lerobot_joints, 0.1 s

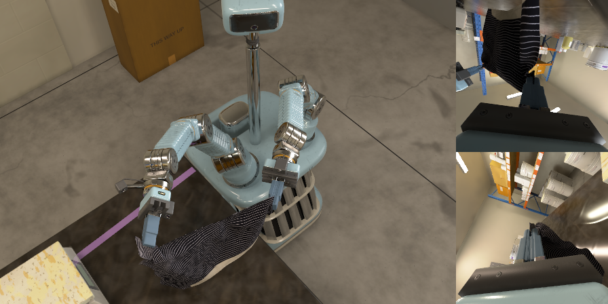R joints 28 3 -10 44 -4 32 -131, 433 -701 1170, 75 -67 -4, -35 -35 -87, 3. L joints -74 51 -42 45 50 19 -32, 499 -374 1078, 59 -81 0, 81 59 0, 2. Torso joints 244. Camera 1017 -846 2250, -50 33 -80, 62 78 -6
{"right_j1.pos": 28.5, "right_j2.pos": 2.6, "right_j3.pos": -9.8, "right_j4.pos": 44.0, "right_j5.pos": -4.4, "right_j6.pos": 32.2, "right_j7.pos": -131.1, "right_grip.pos": 3, "left_j1.pos": -74.1, "left_j2.pos": 50.8, "left_j3.pos": -41.7, "left_j4.pos": 45.2, "left_j5.pos": 50.4, "left_j6.pos": 19.2, "left_j7.pos": -32.3, "left_grip.pos": 2, "t1.pos": 244.0}

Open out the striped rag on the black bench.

{"right_j1.pos": 28.5, "right_j2.pos": 2.7, "right_j3.pos": -9.8, "right_j4.pos": 44.0, "right_j5.pos": -4.5, "right_j6.pos": 32.1, "right_j7.pos": -131.1, "right_grip.pos": 3, "left_j1.pos": -74.2, "left_j2.pos": 50.7, "left_j3.pos": -41.7, "left_j4.pos": 45.4, "left_j5.pos": 50.5, "left_j6.pos": 19.1, "left_j7.pos": -32.3, "left_grip.pos": 3, "t1.pos": 244.0}
